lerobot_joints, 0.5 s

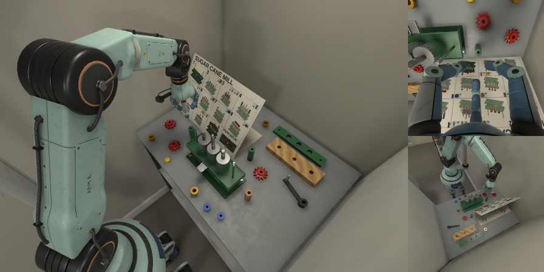R joints -30 26 92 -3 58 -26, 458 257 1058, 0 0 -100, 55 84 0, 39, tips 0 -28 146, 24 13 146, -23 14 146. Torso joints 311. Base. Camera 193 -245 1659, 32 48 -82, 77 -63 -7
{"j1.pos": -29.6, "j2.pos": 26.1, "j3.pos": 91.9, "j4.pos": -3.3, "j5.pos": 57.5, "j6.pos": -25.6, "grip.pos": 27, "thumb_x.pos": 0.0, "thumb_y.pos": -27.6, "thumb_z.pos": 146.5, "index_x.pos": 24.2, "index_y.pos": 13.4, "index_z.pos": 146.4, "middle_x.pos": -23.4, "middle_y.pos": 13.7, "middle_z.pos": 146.2, "t1.pos": 310.7, "forward.pos": 0.0, "left.pos": 0.0, "turn_left.pos": 0.0}

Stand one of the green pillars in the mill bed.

{"j1.pos": -30.0, "j2.pos": 34.7, "j3.pos": 94.8, "j4.pos": -3.5, "j5.pos": 45.8, "j6.pos": -18.6, "grip.pos": 27, "thumb_x.pos": 0.0, "thumb_y.pos": -27.7, "thumb_z.pos": 146.5, "index_x.pos": 24.3, "index_y.pos": 13.4, "index_z.pos": 146.3, "middle_x.pos": -23.5, "middle_y.pos": 13.7, "middle_z.pos": 146.1, "t1.pos": 310.7, "forward.pos": -0.2, "left.pos": 0.0, "turn_left.pos": 0.0}
